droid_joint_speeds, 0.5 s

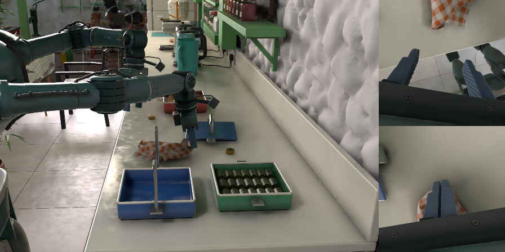R joints 87 -8 -97 38 -91 73 -123, 612 55 46, 18 8 -98, -16 -98 -11, 1. L joints 98 46 -92 102 -76 91 -158, 441 175 146, -9 -11 -99, -57 -81 14, 69. Torso joints 507. Base. Camera 329 -1102 534, 21 92 -34, 97 -23 0

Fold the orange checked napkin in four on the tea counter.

[0.00, 0.00, 0.00, 0.00, 0.00, 0.00, 0.00, 1.00, -0.21, -0.19, -0.19, 0.07, -0.47, -0.23, 0.41, 0.78, 0.000, 0.000, 0.000, 0.000]
